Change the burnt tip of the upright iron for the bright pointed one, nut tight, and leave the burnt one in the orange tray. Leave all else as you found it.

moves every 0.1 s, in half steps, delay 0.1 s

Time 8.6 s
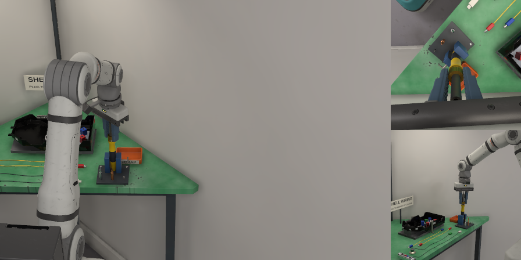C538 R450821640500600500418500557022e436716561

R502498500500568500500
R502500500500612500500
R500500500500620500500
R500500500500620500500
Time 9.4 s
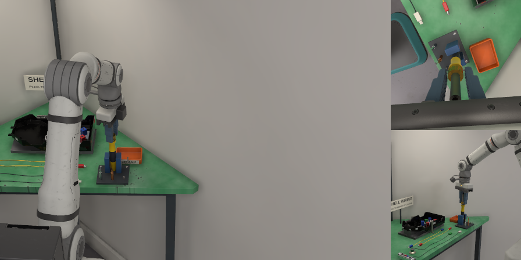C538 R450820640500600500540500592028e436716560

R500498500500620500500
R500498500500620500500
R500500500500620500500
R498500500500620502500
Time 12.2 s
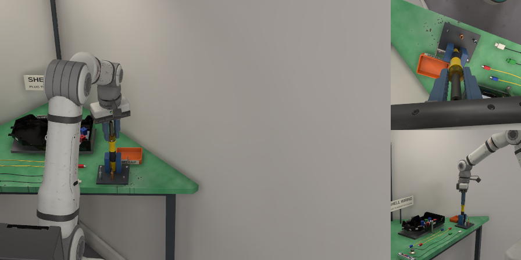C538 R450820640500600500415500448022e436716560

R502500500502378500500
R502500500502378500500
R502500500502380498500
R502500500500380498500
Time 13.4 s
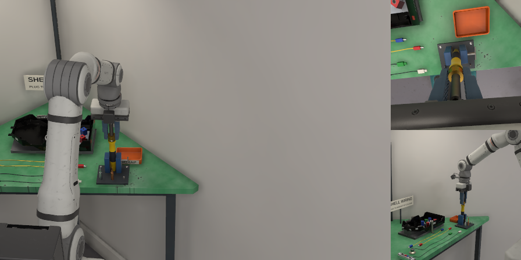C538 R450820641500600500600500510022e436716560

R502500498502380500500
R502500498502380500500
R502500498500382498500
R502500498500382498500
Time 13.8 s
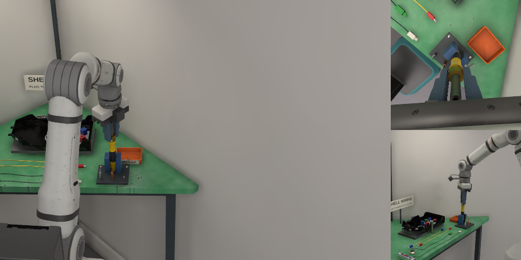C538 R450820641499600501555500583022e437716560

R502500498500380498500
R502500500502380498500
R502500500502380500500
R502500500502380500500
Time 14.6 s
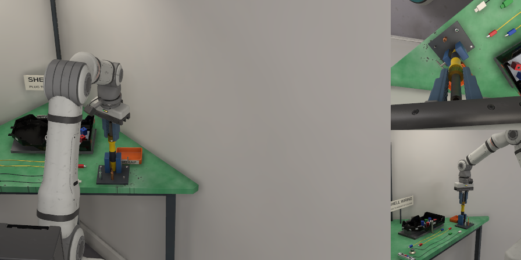C538 R450820640500600500412500548022e436716560

R502498500500612500500
R500498500500622500500
R500500500500622500500
R500500500500620500500
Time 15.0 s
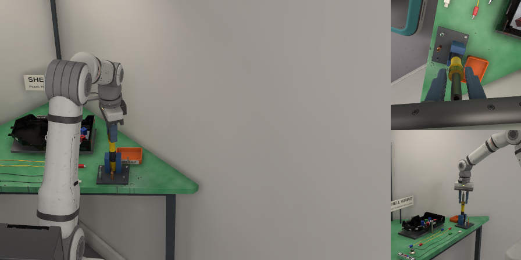C538 R450820641500600500474500597029e437716560

R500498500500620500500
R500500498498620500500
R500500498498620500500
R500500500500620500500
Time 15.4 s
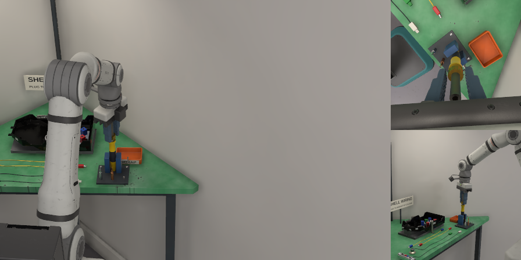C538 R450820640500600500559500581029e437716560

R498500500500622500500
R498500500500622500500
R500500500500620500500
R500500500500620502500
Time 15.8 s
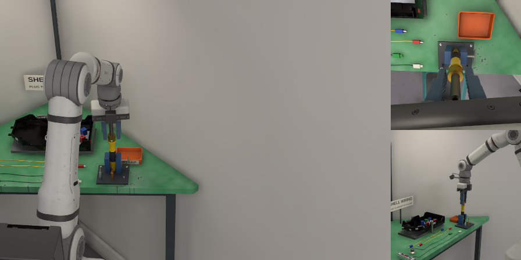C538 R450820641500600501600500503029e436716560

R500500500500620502500
R500500500498620500500
R500498500498620500500
R500498500500620500500
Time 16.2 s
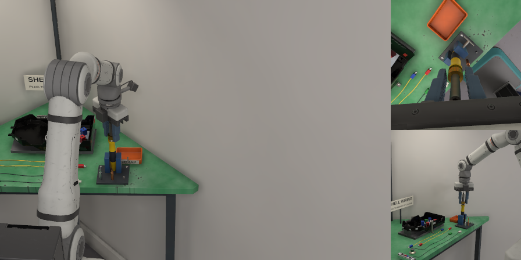C538 R450820640500600500565500424029e436716560

R500500500500622500500
R500500500500622500500
R500500500500620500500
R500498500500620500500
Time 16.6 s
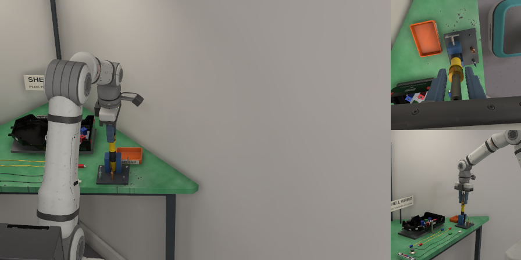C538 R450820641500600500481500402029e436716561

R500498500500620500500
R500500500500620500500
R500500498500620500500
R500500498500612500500
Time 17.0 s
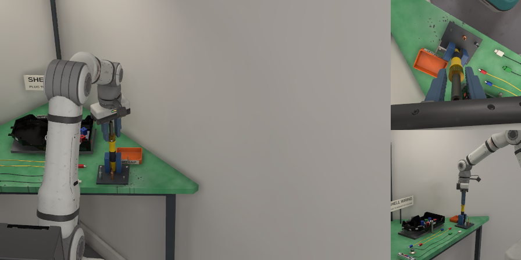C538 R450820641500600500411500453029e436716560

R500500500500572500500
hold
hold
hold
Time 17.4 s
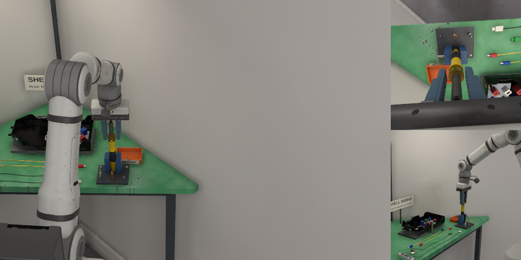C538 R450820640500600500400500495029e436716560

R500498500500496500471
R500500500500486500500
R500500500502446500500
R500500500502404500500
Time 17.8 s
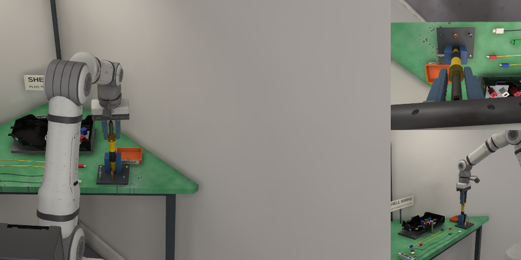C538 R450820641500600500401500485023e436716560

R502498498500384500500
R502500498500380498500
R502498500500380498500
R502498500500380500500
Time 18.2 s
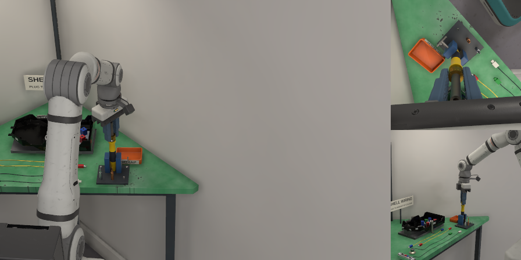C538 R450820641500600501446501416022e436716560

R502498500500380500500
R502498500500380500500
R502498500500380500500
R502498500502380500500
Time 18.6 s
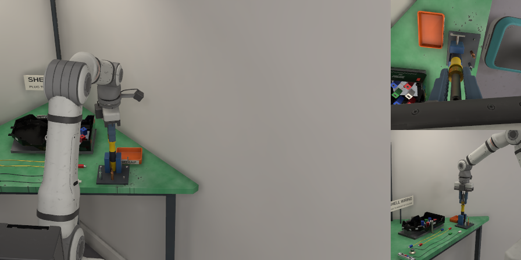C538 R450820641500600500532500405022e436716560

R502498500502380500500
R502498500502380500500
R502498500502380500500
R502498500502380500500
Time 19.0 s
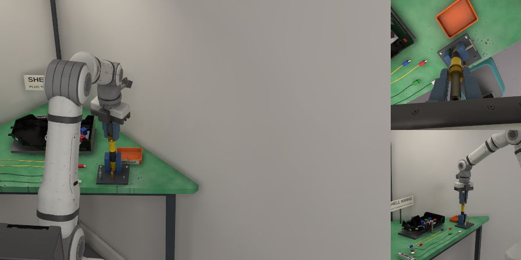C538 R450820641500600500594500465022e436716560

R502498500502380500500
R502498500502380500500
R502498500502380500500
R502498500502380498500
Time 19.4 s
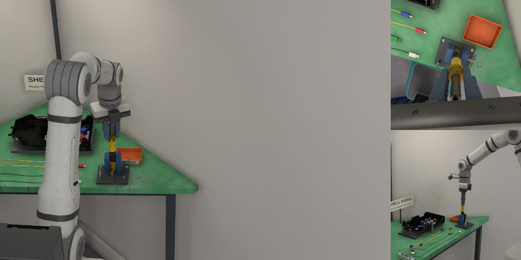C538 R450820641499600500586500551022e437716560

R502498500502380498500
R502498500500380498500
R502498500500380498500
R502498500502380500500
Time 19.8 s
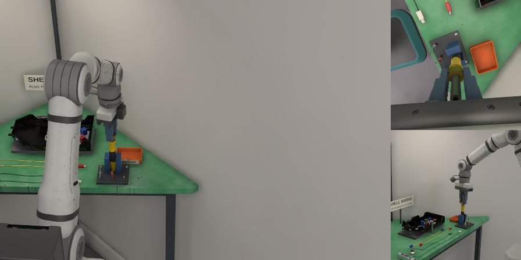C538 R450820641500600500514500599022e436716560

R502498500502380500500
R502500500502380500500
R502500500502380500500
R502498500502396500510
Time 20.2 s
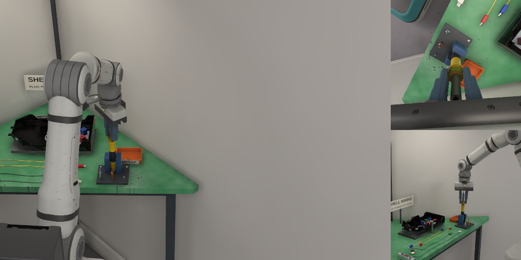C538 R450820641500600500431500573022e436716560

R502500500502480500507
R502500500502570500500
R502500500500612500500
R500498500500620500500
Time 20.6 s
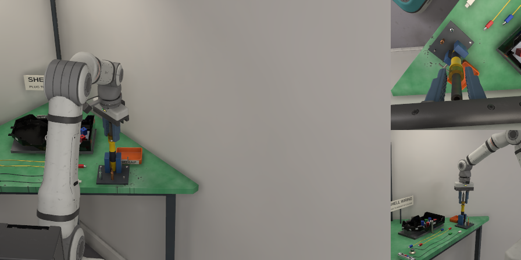C538 R450820641500600501435499576029e437716560

R500498500500622500500
R500500498500622500500
R500500498498620500500
R498500500498620500500
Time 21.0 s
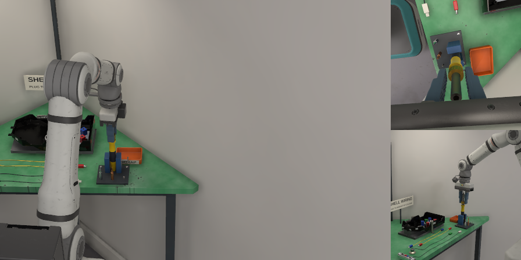C538 R450820640500600501519499598029e436716560

R500500500500620500500
R500500500500620500500
R500500500500620500500
R500500500500620502500
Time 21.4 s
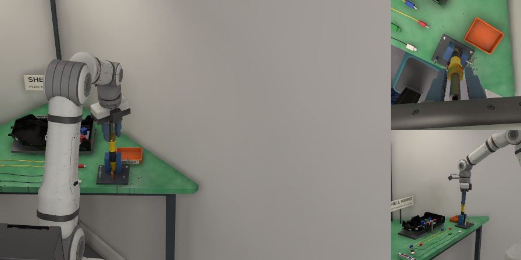C538 R450820640500600500588500547029e436716560

R500500500500622502500
R500498500500622500500
R500500500498620500500
R500500500500620500500
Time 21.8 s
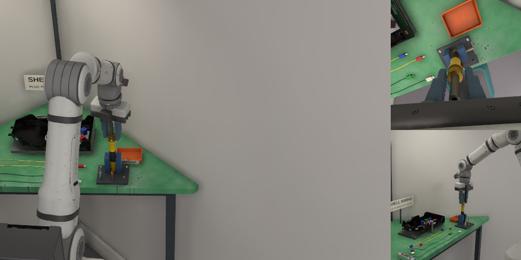C538 R450820641500600501591500460029e436716560

R500500500500620500500
R500498500500620500500
R500498500500620502500
R500500500500620502500
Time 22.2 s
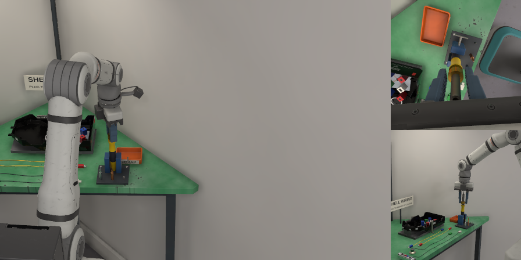C538 R450820641500600500526500403029e436716560

R500500498500622500500
R500500500500622500500
R500500500500620500500
R500500500498620500500
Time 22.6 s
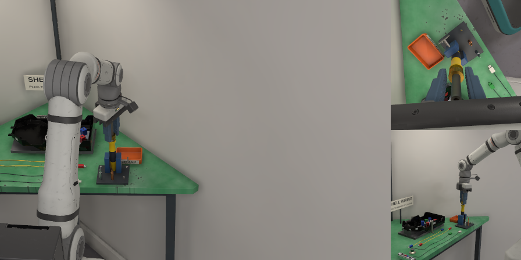C538 R450820641500600501440501420029e436716560

R500500500498620500500
R500498500500612500500
R500498500500570500500
R500500500500526500500
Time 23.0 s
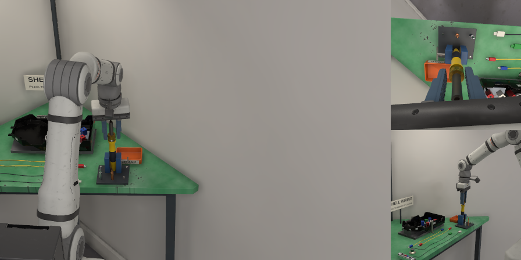C538 R450820641500600500401500490029e436716560

R500500500
hold
hold
hold
R500500500500496500471
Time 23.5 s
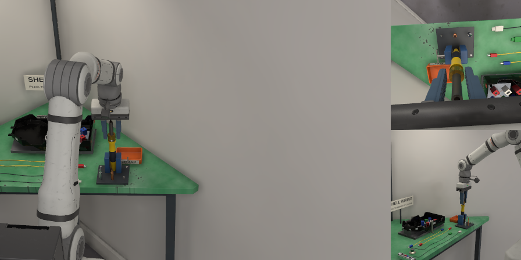C538 R450820640500600500400500495029e436716560

R500500500500484500500
R500500500502446500500
R502500500502404500500
R502500500500384500500
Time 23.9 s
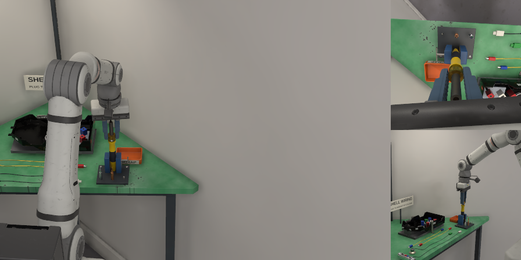C538 R450820641500600501403500476022e436716560

R502500500500380498500
R502500500500380498500
R502500500500380500500
R502500500500380500500
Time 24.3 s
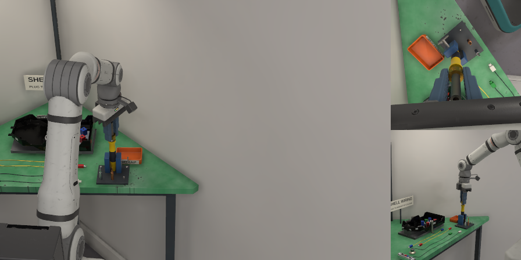C538 R450820641500600500456500410022e436716560

R502500500502380500500
R502500500502380500500
R502500500502380500500
R502500498500380498500
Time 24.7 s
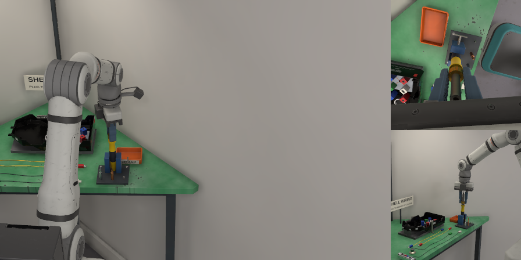C538 R450820641500600500542501409022e436716560

R502500498502380498500
R502500498500380500500
R502500498500380500500
R502500498500380500500
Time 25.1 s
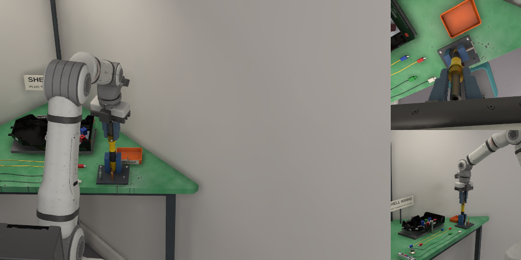C538 R450820641500600501597500476022e436716560

R502500498500380498500
R502500498500380498500
R502500498500380500500
R502500498500380500500
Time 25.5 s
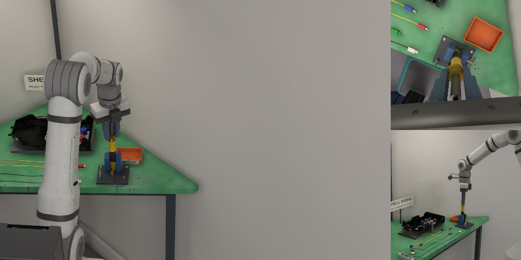C538 R450820641500600500579500561022e436716560

R502500498502380498500
R502500500502380498500
R502500500500380500500
R502500500500380500500
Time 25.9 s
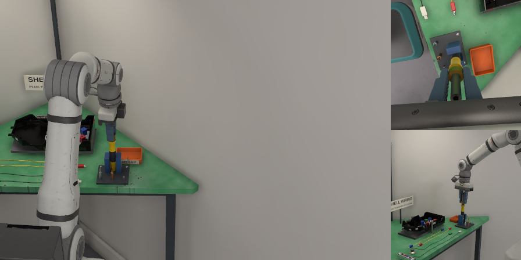C538 R450820641500600501503499600022e436716560

R502500500502380500500
R502500500502380498500
R502500500502396498510
R502500498500480500507
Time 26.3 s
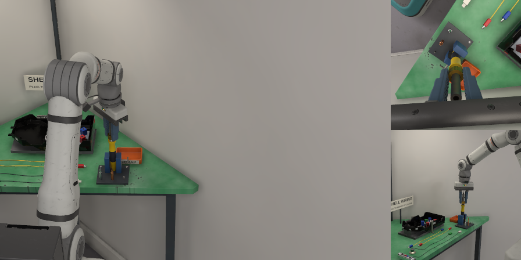C538 R450820641500600500424500565022e436716560

R502500498500570500500
R500500500500612500500
R498500500500620500500
R500500500500620500500
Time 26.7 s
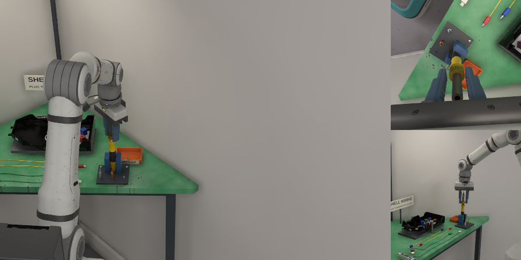C538 R450820640500600501444499583029e436716560

R500500500500620500500
R500500500500622500500
R500500500498622502500
R500500500498620502500
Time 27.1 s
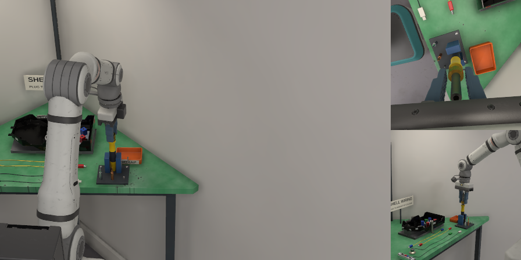C538 R450820640500600501530499595029e436716560

R500500500500620500500
R500498500500620500500
R500498500500620500500
R500500500500620500500
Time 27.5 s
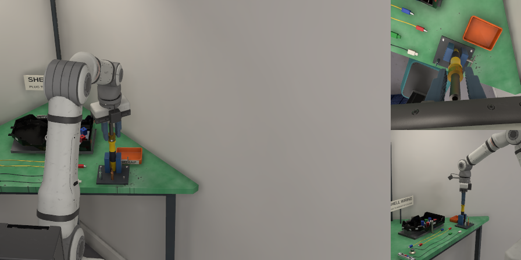C538 R450820640500600501593500536029e436716560

R500500500500620500500
R500500498500622502500
R500500500500622502500
R500500500498620500500
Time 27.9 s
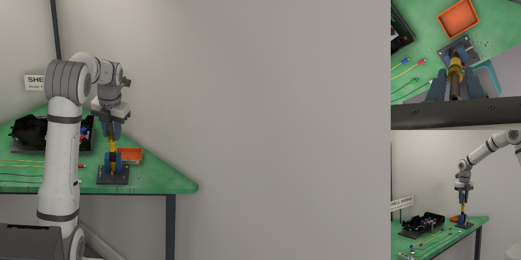C538 R450820640500600501586501450029e436716560

R500500500498620500500
R500500500500620500500
R500498500500620500500
R500498500500620500500
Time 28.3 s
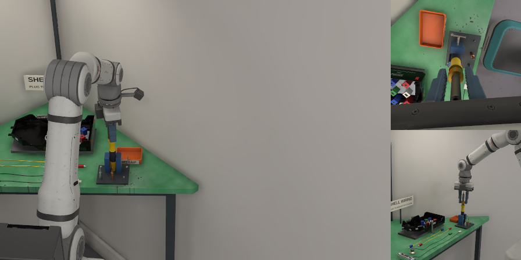C538 R450820641500600500515500401029e436716560

R500500500500620500500
R500500500500620500500
R500500500500622500500
R500500500500622500500
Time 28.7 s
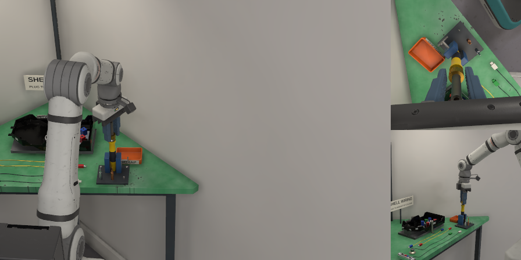C538 R450820641500600500432500427029e436716560

R500498498500612500500
R500498498500570500500
R500500500500526500500
hold
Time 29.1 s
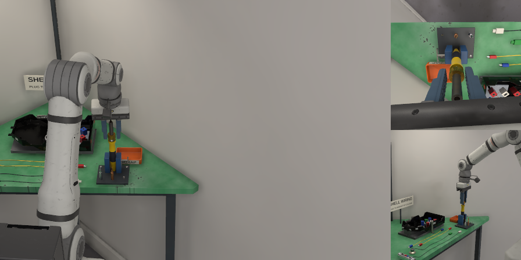C538 R450820640500600500400500493029e436716560

hold
R500498500500494500471
R500498500500484500500
R500500500500450500500
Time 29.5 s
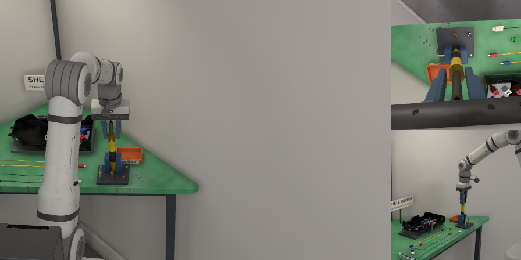C538 R450820640500600500400500493028e436716560

R502500500502414500500
R502500500502396500500
R502498500500392500500
R502498500500390498500
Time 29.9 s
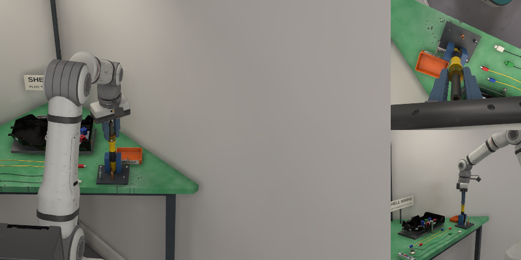C538 R450820641500600501418500443022e436716560

R502498500502392498500
R502498500500392500500
R502498500500392500500
R502498500502392500500
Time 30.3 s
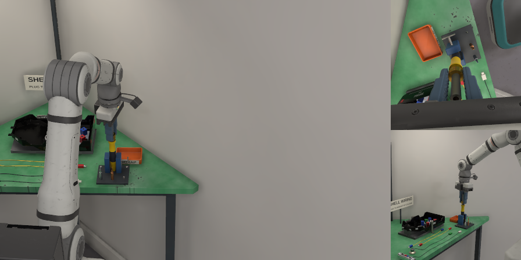C538 R450820641500600500484500401022e436716560

R502498500502392500500
R502498500502392500500
R502498500502392500500
R502496500502392498500
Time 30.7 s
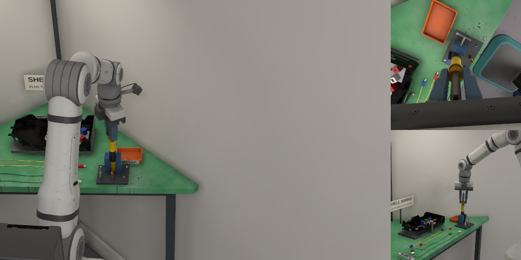C538 R450820641500600500560500420022e436716560

R502498498500392498500
R502498498500392498500
R502500500500392500500
R502498500500392500500
